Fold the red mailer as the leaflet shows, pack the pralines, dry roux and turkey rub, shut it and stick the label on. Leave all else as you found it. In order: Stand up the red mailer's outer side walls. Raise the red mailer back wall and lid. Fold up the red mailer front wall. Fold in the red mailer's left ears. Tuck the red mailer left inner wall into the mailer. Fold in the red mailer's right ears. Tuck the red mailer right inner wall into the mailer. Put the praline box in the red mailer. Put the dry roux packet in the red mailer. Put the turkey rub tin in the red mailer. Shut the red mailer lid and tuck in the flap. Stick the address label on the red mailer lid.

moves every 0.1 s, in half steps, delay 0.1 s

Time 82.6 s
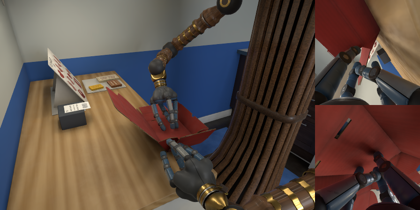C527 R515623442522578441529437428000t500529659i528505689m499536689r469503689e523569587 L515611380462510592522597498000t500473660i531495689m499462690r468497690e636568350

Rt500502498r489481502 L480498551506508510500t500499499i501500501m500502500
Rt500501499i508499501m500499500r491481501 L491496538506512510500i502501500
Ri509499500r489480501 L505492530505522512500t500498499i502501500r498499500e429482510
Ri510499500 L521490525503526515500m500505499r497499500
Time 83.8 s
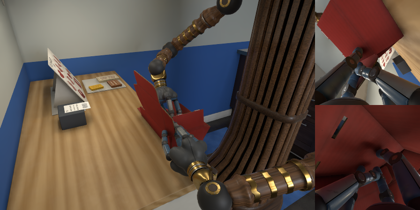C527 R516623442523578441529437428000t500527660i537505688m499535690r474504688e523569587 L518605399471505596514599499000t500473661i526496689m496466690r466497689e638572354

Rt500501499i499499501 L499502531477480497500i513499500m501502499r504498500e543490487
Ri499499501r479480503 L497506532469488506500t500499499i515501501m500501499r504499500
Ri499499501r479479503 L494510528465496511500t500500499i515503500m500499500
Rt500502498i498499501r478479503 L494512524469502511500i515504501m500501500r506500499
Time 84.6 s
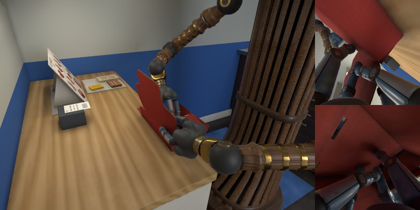C527 R516623442523578441529437428000t500528660i534506690m499536690r473504688e523569586 L516607407459530586513595473000t500472660i543489688m498465690r466495690e650569350

Rr475479503 Li498509502r504501499
Rr475479503 Lt500502502i498510501m501503500r506501499
R496510500i498498500r471479503 Lt500499499i497511501m501501500r507501498
R496484500r473479502 Li497512501r506501498
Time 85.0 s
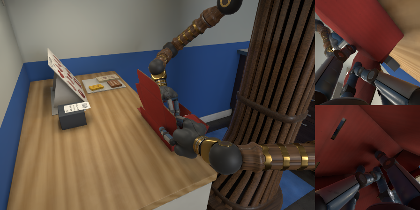C527 R516623443523578441529437428000t500528660i532506690m499536690r473504689e523569587 L516606407459530586513595473000t500472660i541489690m499464690r465496690e650569350

R501456503507500499500i500499500r475480502 Lt500500499i496513500m500503499
R521434511512498502500i500501500r487484499 Lt500499499i494514500m500503499r507501498
R543424518517494507500i501501500r506506500 Li493515499m500502500
R561432525519492508500r513514499 Lt500499499i492516499m501502500r507501498
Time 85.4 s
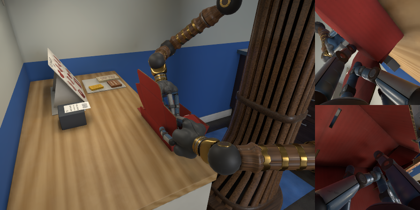C527 R517614443522580445530441425000t500528660i531504690m499536690r450482691e519564586 L516606407459530586513595473000t500472660i541490691m498464690r467496690e649569349

R571448528518498505500r511515500 Li494516499m501502500
R579470526514512503500r509513498 Li494517499m501504499
R585486515512526502500r503509499 Lt500501501i493517499r508501498
R590492505511530501500 Li492518498
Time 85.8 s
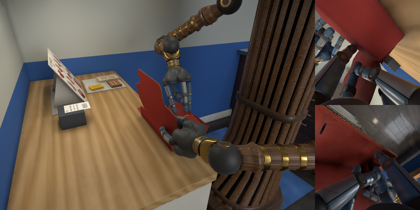C527 R531602449518587455532451418000t500528660i532505690m499536690r467498690e513559584 L516606407460530587513596474000t500472660i540491691m499464690r467497689e649569349

R591496494510530503500r502502499 Lt500500501i490518498
R584500486510530503500r502501499 Li488518497r508500498
R578508480508524502500r492500501 Lt500499499
R571528472504512500500 L502510501495498502500t500497498i487519497r509499498
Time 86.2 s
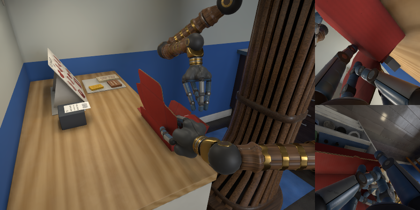C527 R550601449506591458512458410000t500528660i532505690m499536690r479503687e515567573 L516606407460529587513596474000t500473661i539492691m499465690r467498690e649569349

R562546465 Li486519497
R538550461 Li485520496m500502500
R515540463 Li484520496
R495522470 L499510502t500500499i485521496r509499498
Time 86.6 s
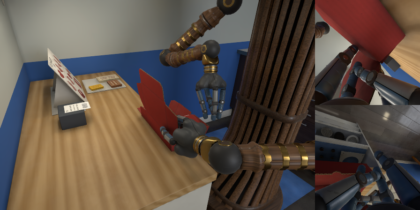C527 R562609441504592460507460409000t500528660i532505690m499536690r476503688e519575560 L517606407459530586513595473000t500471660i537492691m499463690r467497690e650569349

R482506479 Li485521495m500505499
R469502481 Lt500499498i484521495r509499498
R468502483 Lt500500499i485522495r508499498
R481500490 Lt500499499i490518496r506499498
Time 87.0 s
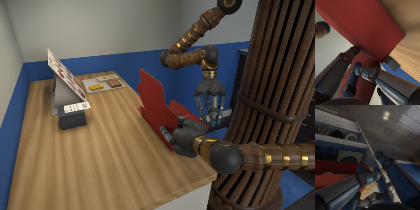C527 R559611435504592460507460409000t500528660i532505690m499536690r477503688e518576556 L516606407459530586513595473000t500473660i529496689m498464690r469497690e650569349

Rr489501502 Li492514497r506500498
Rr488501502 Li493514497r505500498
Rr487501501 Li495513498r503500499
Rr487501501 Li496512498r502501499
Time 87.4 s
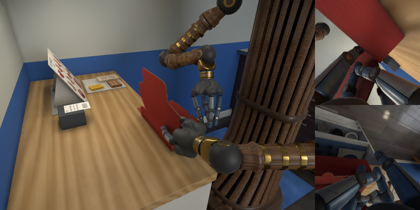C527 R556611434504592460507460409000t500528660i532505690m499536690r476503688e518575556 L516606408459530586513595473000t500473661i526502688m498464690r472496689e650569349

Rr489501500 Li496510498r501501500
Rr492500500 Lt500498498i496507498r500501500
Rr489500502 Li498503499r499501500
Rr495499502 Lt500499499i500501500r499501500
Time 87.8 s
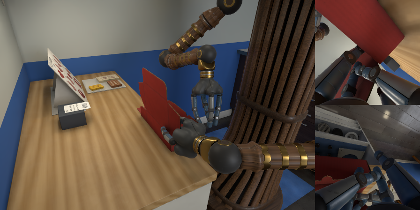C527 R556611434504591460507460409000t500528660i532505690m499536690r467505688e518575556 L516607408459531586513595472000t500473661i525509687m498464690r471496689e650569349

R503500504r487499503 Li502499500
R510482512504496500500r499499501 Li503498501
R511462522510490503500r501499500 Li504497501
R501452523517484502500r505500500 Li505497501r499501501
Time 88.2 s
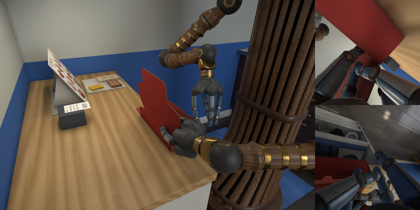C527 R557609435504592461508461408000t500528660i532505690m499536690r459504691e517575555 L516607408459531586513595472000t500473661i524505687m498464690r470496689e650569349

R487450520523478503500r506500499 Li506498502m501503499
R476460512523476508500r506500499 Li508497502r499500500
R464474504524476510500e446432444 Li507496502
R448484495525476513500r502500500e450428444 Li506495501m500501499
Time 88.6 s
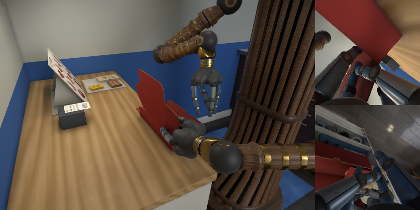C527 R554599439505597475523475406000t500528660i532505690m499536690r466503690e507565545 L516607407459531586513595472000t500473661i529499689m499465690r469497690e650569349

R436488484523478512500e452422445
R431492477521480511500e447402450
R429496472517482511500e456408454 Lt500499499m500497501
R426500465508490506500e476444474
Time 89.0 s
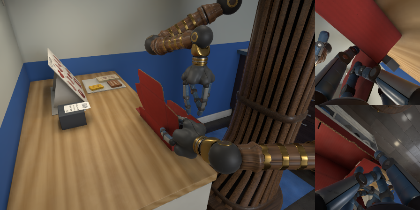C527 R540596437499600493541494409000t500528660i532505690m499536690r468503690e496547533 L516607407459531586513595472000t500473660i534493689m499465689r468497689e650568349

R432508466e489476490 Lt500498499i501502501
R458516480 Lt500497498m501506499
R486522493 Lt500499499i500503500m501502500
R500532500 L504500500t500499499i501504500m500502500
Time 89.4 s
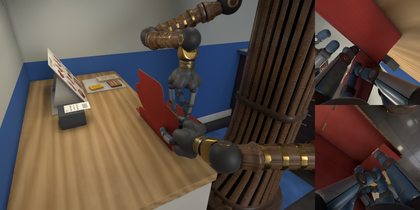C527 R526598430497600497545499411000t500528660i532505690m499536690r468503690e493539529 L516607407459531586513595472000t500471660i534492690m499463690r468497689e650569349

R504534502 L505500494m500502500
R504522502i501501500 L513496471502500501500i499503500m500504500
Ri502501500 L524492450504498502500t500499499i498499500m500504499e503492495
L534500432507498504500m500505499e510496498
